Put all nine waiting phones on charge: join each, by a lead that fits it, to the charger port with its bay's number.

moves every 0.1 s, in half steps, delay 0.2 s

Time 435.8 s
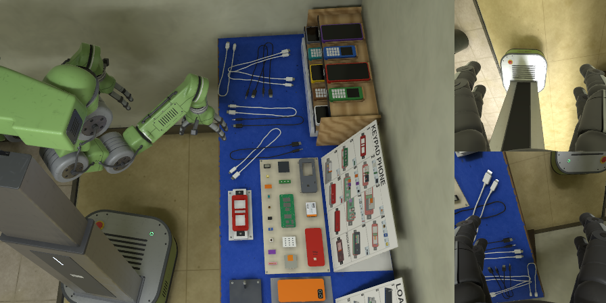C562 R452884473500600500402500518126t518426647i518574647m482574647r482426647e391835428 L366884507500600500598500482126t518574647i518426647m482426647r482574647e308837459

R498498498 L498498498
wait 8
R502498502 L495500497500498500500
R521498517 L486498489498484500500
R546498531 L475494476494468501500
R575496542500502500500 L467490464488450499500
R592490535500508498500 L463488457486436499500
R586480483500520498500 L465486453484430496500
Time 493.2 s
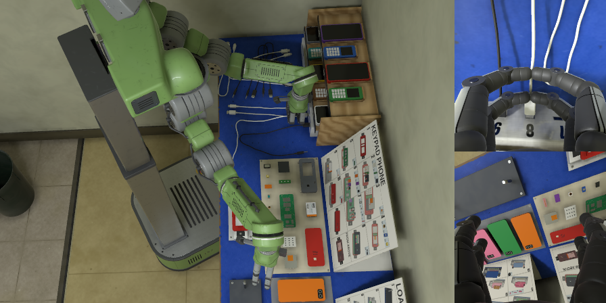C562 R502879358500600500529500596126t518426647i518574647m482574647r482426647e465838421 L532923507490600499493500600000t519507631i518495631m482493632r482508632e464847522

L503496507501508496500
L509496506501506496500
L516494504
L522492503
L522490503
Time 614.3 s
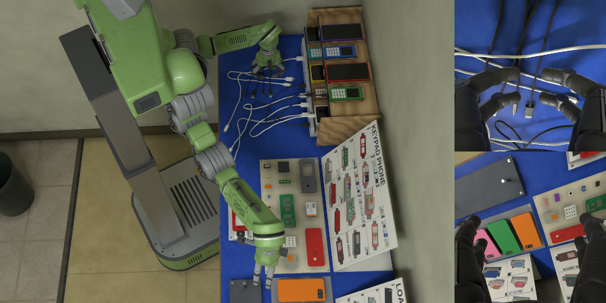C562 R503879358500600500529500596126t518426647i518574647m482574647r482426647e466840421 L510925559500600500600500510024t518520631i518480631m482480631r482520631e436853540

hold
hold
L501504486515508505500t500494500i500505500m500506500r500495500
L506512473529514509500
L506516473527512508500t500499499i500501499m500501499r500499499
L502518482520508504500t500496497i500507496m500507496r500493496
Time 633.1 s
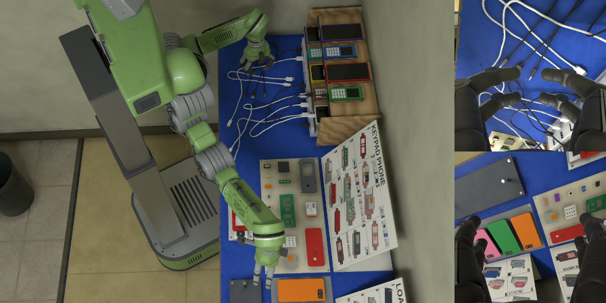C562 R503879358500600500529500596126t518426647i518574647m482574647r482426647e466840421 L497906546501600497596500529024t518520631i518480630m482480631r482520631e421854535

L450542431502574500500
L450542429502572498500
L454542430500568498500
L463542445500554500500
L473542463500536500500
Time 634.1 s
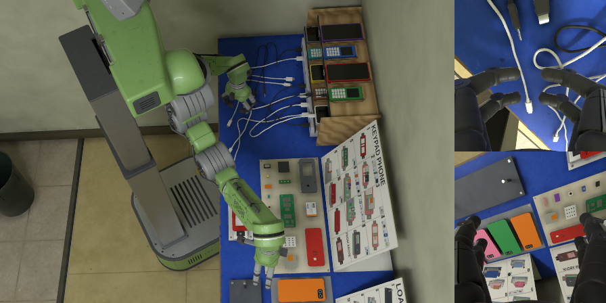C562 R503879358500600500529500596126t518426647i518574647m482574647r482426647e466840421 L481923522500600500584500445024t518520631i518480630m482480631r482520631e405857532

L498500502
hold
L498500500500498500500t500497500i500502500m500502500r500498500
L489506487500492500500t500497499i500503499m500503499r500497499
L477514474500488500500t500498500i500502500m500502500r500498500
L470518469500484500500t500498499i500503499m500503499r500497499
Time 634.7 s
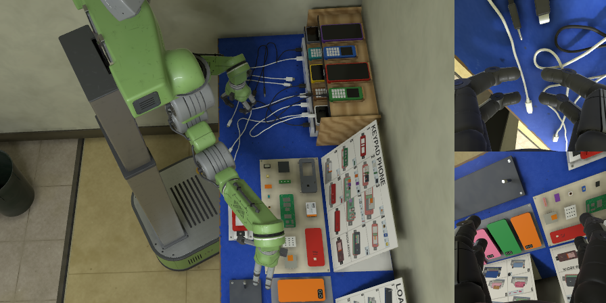C562 R503879358500600500529500596126t518426647i518574647m482574647r482426647e466840421 L481923521500600500585500447021t518519631i518481630m482481631r482519631e404856532

L471516467500482500500t501500500i500500501m500500501r500500501
L474518471498486500500t500501500
L480520479498490500500t500501500r500501500
L489522487500494500500
L497520495
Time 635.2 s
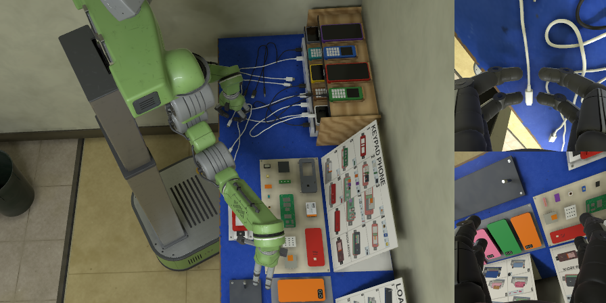C562 R503879358500600500529500596126t518426647i518574647m482574647r482426647e466840421 L474928513500600500591500459019t519518630i518483631m482483631r482517631e400858534

L498512500
Le498490502
Lt500495500i500505500m500505500r500496500
hold
Lt500496500i500505500m500505500r500496500
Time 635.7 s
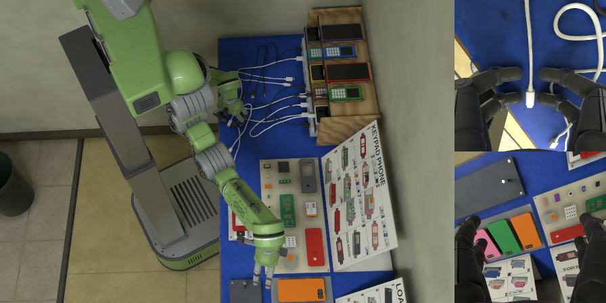C562 R503879358500600500529500596126t518426647i518574647m482574647r482426647e466840421 L473931512500600500592500461019t518517630i518483631m482483630r482517630e400858534

Lt500497500i500505500m500505500r500496500
Li500505500r500496500
Lt500497500i500505500m500499500r500501500
Lt500497500i500505500r500501500
Lt500496500i500504500m500499500
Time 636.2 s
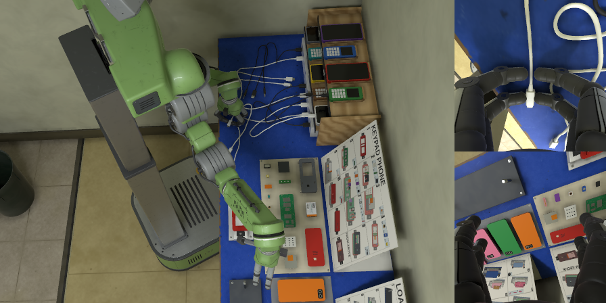C562 R503879358500600500529500596126t518426647i518574647m482574647r482426647e466840421 L473931511500600500592500461004t518511630i518491630m482488631r482513630e400858534

Li500504501
Lt500496500i500505500
Lt500496500
Lt500498499i500503498m500503499r500497499
Lt500496497i500508495m500507497r500493497
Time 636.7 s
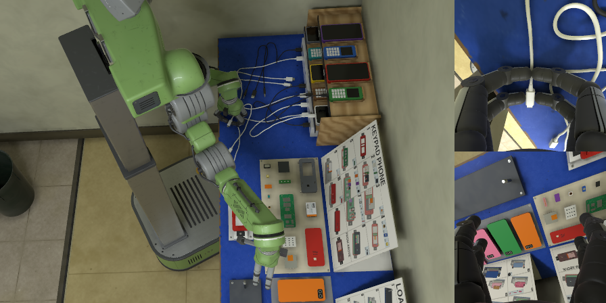C562 R503879358500600500529500596126t518426647i518574647m482574647r482426647e466840421 L474931511500600500592500461000t518508631i518494631m482487630r482514630e400858534

Lt500493495i500512493m500511495r500489495
L497496503i500512493m500510495r500490495
L497484503
L500466502
L500452500
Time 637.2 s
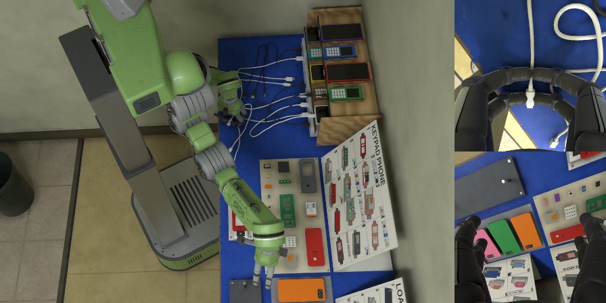C562 R503879358500600500529500596126t518426647i518574647m482574647r482426647e466840421 L473930512500600500592500461000t518508631i518494631m482489630r482512630e400858534

L498460500r500490495
L498480502
hold
hold
hold
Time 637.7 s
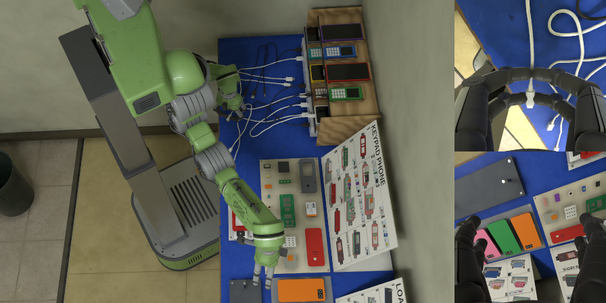C562 R503879358500600500529500596126t518426647i518574647m482574647r482426647e466840421 L473922512500600500592500461000t518508631i518494631m482489630r482512630e400856534

hold
L499496504500496500500
L508478520500482500500t500490493i500516489m500514492r500486492
L515458540500466500500t500489492i500517488m500515491r500485491
L523438561500450500500
L526426574500438500500
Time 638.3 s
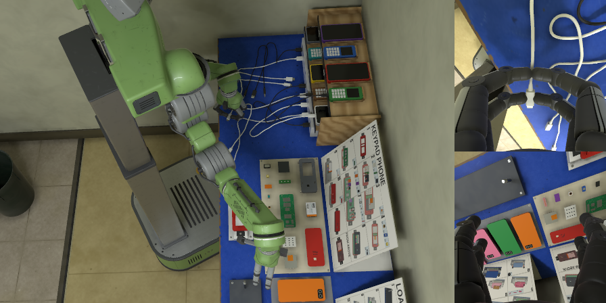C562 R503879358500600500529500596126t518426647i518574647m482574647r482426647e466840421 L475919515500600500595500469000t518508631i518495631m482489630r482512630e400855533

L529426582500430500500
L530434587502428500500
L529442589502426500500
L529448591502426502500t500489492
L532452593502426502500
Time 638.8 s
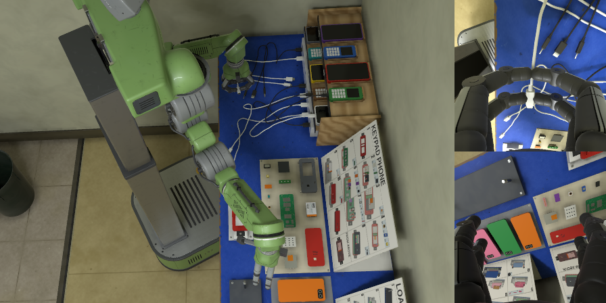C562 R503879358500600500529500596126t518426647i518574647m482574647r482426647e466840421 L482901535501600499596500529000t518508631i518495631m482489630r482512630e407851532

L534458594502428500500
L540468595502428500500
L546478595500430500500
Re500502500 L551490593500434500500e569484540
L555500592502440500500
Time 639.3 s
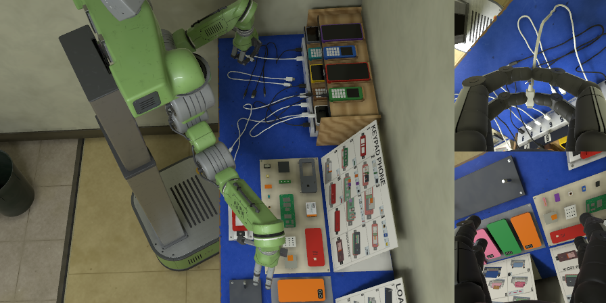C562 R503879358500600500529500596126t518426647i518574647m482574647r482426647e466840421 L492890560500600499555501583000t518508631i518495631m482489630r482512630e424847539

L563512586502446498500
L571524578502452498500
L579544561502466498500
L585556542503480497500
L591554523503490495500
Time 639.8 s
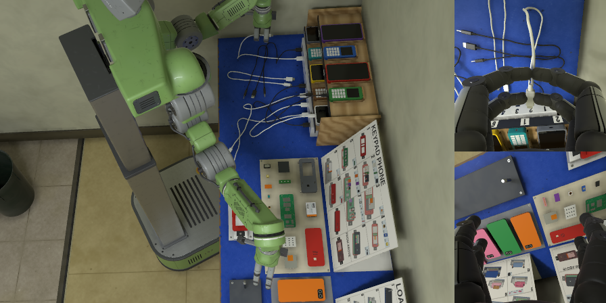C562 R503879358500600500529500596126t518426647i518574647m482574647r482426647e466840421 L510893583499600499507501600000t518508631i518495631m482489630r482512630e445845551

L592540511
L575522505501500494500
L553508500
L525502497501502494500
L507500497
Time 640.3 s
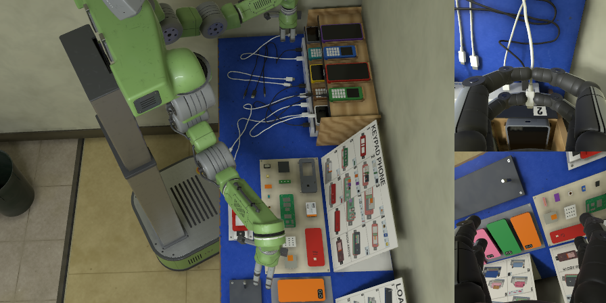C562 R503879358500600500529500596126t518426647i518574647m482574647r482426647e466840421 L532904588499600499499501600000t518508631i518495631m482489630r482512630e463838557

hold
hold
hold
hold
L498500500
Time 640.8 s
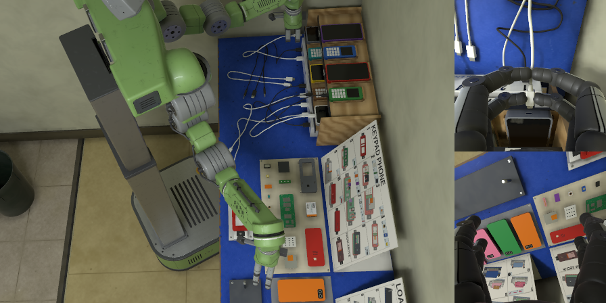C562 R503879358500600500529500596126t518426647i518574647m482574647r482426647e466840421 L534904588501600500500500600000t518508631i518495631m482489630r482512630e463838557

L498500500
hold
hold
L504496501
L512492501
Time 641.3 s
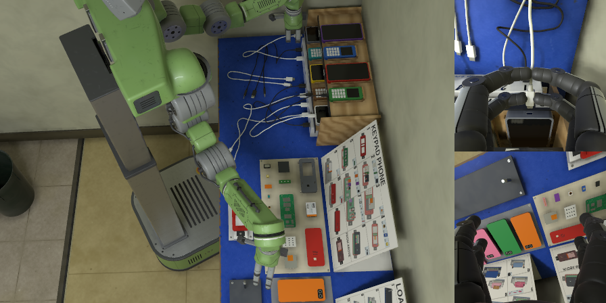C562 R503879358500600500529500596126t518426647i518574647m482574647r482426647e466840421 L535905588502600500500500600000t518508631i518495631m482489630r482512630e463838557

L513496499
L508500500
L506502501
L506502501
hold
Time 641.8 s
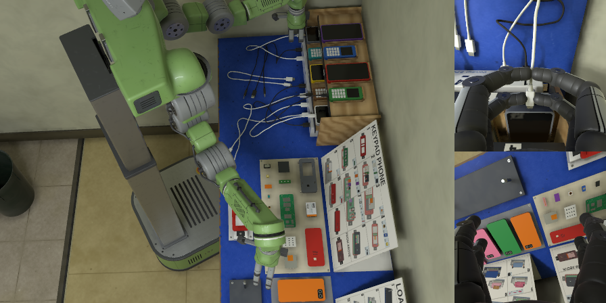C562 R503879358500600500529500596126t518426647i518574647m482574647r482426647e466840421 L538904588501600500500500600000t518508631i518495631m482489630r482512630e466835558

hold
L498500500
hold
hold
L502498500r500484491
L506496499
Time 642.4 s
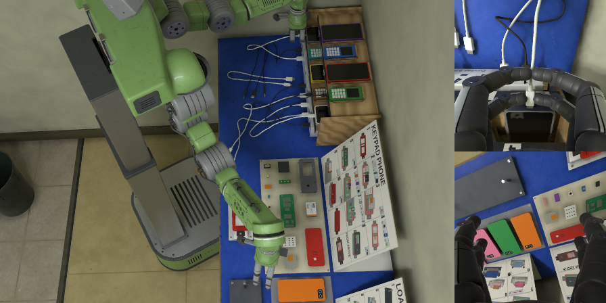C562 R503879358500600500529500596126t518426647i518574647m482574647r482426647e466840421 L539905588502600500500500600000t518508631i518495631m482489630r482512630e467835558

L511494498
L516492500
hold
Lm500516491
hold
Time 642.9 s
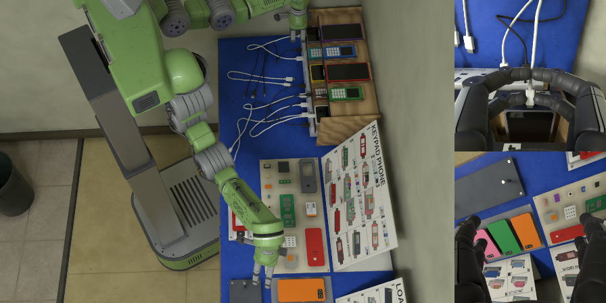C562 R502879358500600500529500596126t518426647i518574647m482574647r482426647e466840421 L539905588501600500500500600000t518508631i518495631m482489630r482512630e469833558

hold
L514490501
L516490500
L520488501i500517488
L518490500m500516490
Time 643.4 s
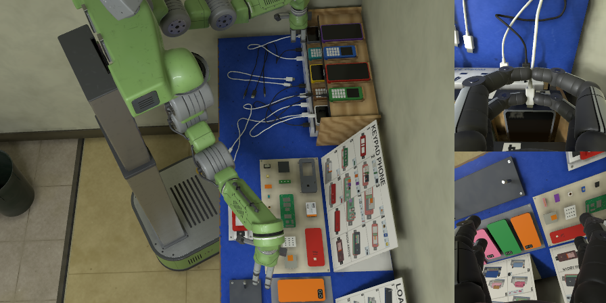C562 R502879358500600500529500596126t518426647i518574647m482574647r482426647e466840421 L540905588501600500500500600000t518508631i518495631m482489630r482512630e469832558

hold
L511492498
Lt500488492
hold
hold
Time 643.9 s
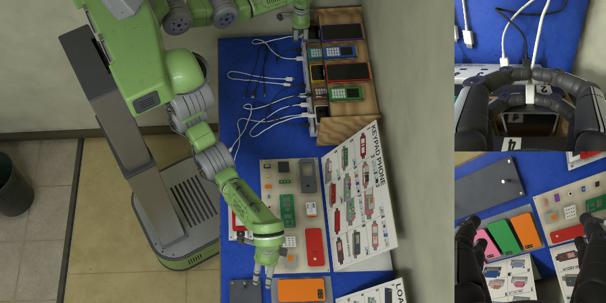C562 R503879358500600500529500596126t518426647i518574647m482574647r482426647e466840421 L542904587501600500500500600000t518508631i518495631m482489629r482511629e471831559

hold
hold
hold
hold
hold
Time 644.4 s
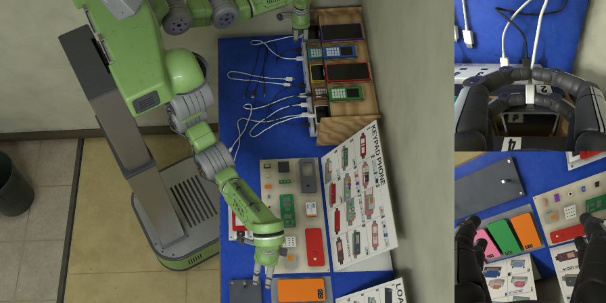C562 R503879358500600500529500596126t518426647i518574647m482574647r482426647e466840421 L542904587502600500500500600000t518508631i518495631m482489629r482511629e470831559

hold
hold
L504494501
L502496500
L500496502
